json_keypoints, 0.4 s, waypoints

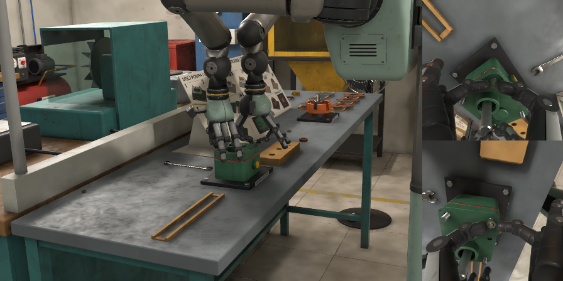R 394 -99 95, 1 0 -100, -98 -22 -1, 11, tips 0 -16 129, 23 91 139, 0 12 130, -23 87 141. L 465 1 95, 2 0 -100, 76 -65 1, 11, tips 0 16 129, 23 -81 144, 0 -13 130, -23 -84 142. Base. Camera -183 1358 511, 43 -87 -25, -90 -44 -4
{"right": {"points": [393.5, -99.0, 215.5, 409.5, -95.9, 95.5, 379.1, -102.6, 95.4], "thumb": [0.0, -16.5, 128.9], "index": [23.0, 91.2, 138.6], "middle": [0.0, 12.4, 130.4], "ring": [-23.0, 87.1, 140.7]}, "left": {"points": [463.5, 0.9, 215.4, 477.2, -9.1, 95.5, 453.4, 11.3, 95.2], "thumb": [0.0, 16.5, 128.8], "index": [23.0, -80.6, 143.8], "middle": [0.0, -12.6, 130.1], "ring": [-23.0, -84.5, 142.3]}, "base": [0.0, 0.0, 0.000]}

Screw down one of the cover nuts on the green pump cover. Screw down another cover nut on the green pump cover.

{"right": {"points": [393.5, -99.2, 215.6, 411.2, -95.7, 95.7, 377.4, -103.1, 95.5], "thumb": [0.0, -17.3, 129.0], "index": [23.0, 97.1, 133.6], "middle": [0.0, 14.7, 130.3], "ring": [-23.0, 96.6, 134.1]}, "left": {"points": [463.5, -0.3, 215.9, 478.6, -11.7, 96.0, 451.8, 11.6, 95.7], "thumb": [0.0, 17.9, 128.8], "index": [23.0, -94.1, 136.0], "middle": [0.0, -15.0, 130.1], "ring": [-23.0, -96.8, 134.1]}, "base": [0.0, 0.1, 0.000]}
